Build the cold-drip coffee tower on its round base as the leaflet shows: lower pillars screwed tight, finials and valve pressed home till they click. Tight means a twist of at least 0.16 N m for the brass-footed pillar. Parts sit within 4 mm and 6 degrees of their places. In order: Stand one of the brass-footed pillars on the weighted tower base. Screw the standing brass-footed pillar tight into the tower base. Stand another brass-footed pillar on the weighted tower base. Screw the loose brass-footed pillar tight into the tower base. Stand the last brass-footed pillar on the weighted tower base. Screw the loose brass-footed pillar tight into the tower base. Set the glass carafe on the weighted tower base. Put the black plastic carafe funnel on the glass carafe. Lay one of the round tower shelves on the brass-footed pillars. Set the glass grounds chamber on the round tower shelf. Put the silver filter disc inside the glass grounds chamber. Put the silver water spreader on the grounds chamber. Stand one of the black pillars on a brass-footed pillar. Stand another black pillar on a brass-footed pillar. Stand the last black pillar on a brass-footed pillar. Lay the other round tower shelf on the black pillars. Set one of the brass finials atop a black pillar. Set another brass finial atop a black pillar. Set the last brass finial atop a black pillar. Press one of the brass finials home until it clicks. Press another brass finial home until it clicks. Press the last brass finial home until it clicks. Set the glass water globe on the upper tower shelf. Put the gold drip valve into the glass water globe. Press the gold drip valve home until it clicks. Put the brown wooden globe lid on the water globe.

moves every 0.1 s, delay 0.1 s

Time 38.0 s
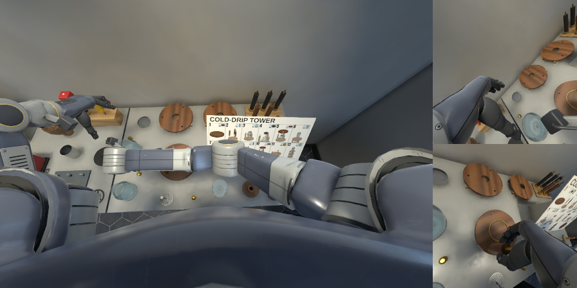C566 R441659296484597480560526576024t515527625i524566625m506565624r490543556l478542551e511605287 L405614322501600505479506402096t515512623i521394624m504394625r487393622l472396602e397607230 E497566

R499500500500452500500t500498500m500501500
R499500499500444500500i500502500m500501501r500499504l500499503
R499499498500443500500e525502517
R499499498500444500500t500499500m500501501r500498507l501498506
R499500498500444500500m500501500l500499503
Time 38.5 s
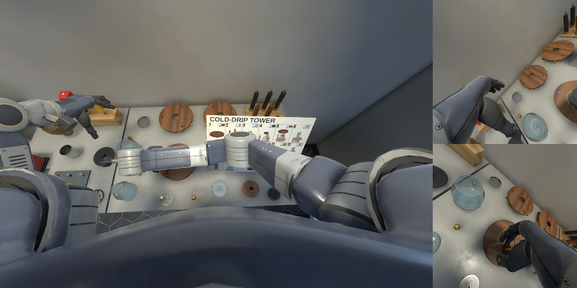C566 R441659296507597475476526594029t515525625i524569625m506568625r490542559l478541553e523606296 L405614322501600505479506402096t515512623i521394624m504394625r487393622l472396602e397607230 E497566

R499500497500443500500m500501500r500500504e519496517
R499499497500443500500r500500502l500500502
R500499497500444500500r500500502
R500499497499445501500e504488512
R501499497499446500500r500500502l500500502
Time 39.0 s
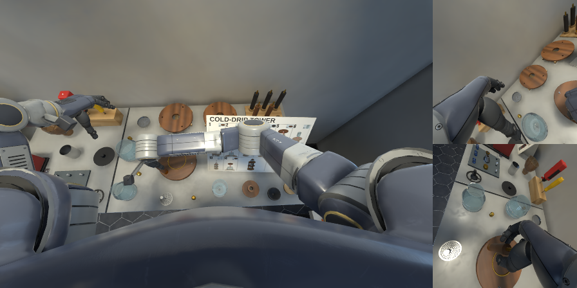C566 R441659295526596494407526524030t515525624i524569625m506569625r490541564l478540558e530602303 L405614322501600505479506402096t515512623i521394624m504394625r487393622l472396602e396607230 E497566

R501499497500446500500r500499501
R501499497500446500500
R502499497499446500500l501500501
R503499497499445500500
R503499498500444501500
